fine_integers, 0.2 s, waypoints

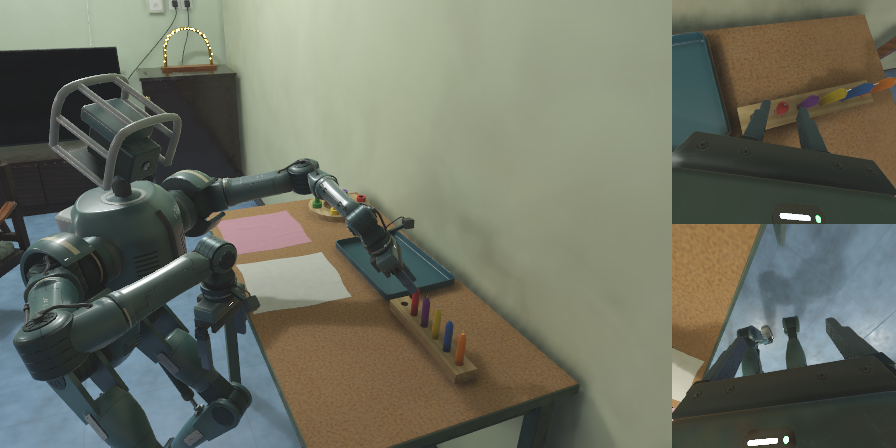R 388 -152 928, 0 0 -100, 0 -100 0, 110. L 668 242 920, 58 21 -79, 34 -94 0, 38. Base. Camera 920 -861 1613, -34 83 -43, 92 39 1
38777,-15226,92829,-31393,8,-7,11000,66786,24154,92024,-28253,-5010,-9720,3780,0,0,0

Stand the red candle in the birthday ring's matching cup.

38774,-15227,92832,-31394,7,-8,11000,68043,24714,88696,-28245,-5005,-9735,2980,-10,0,0
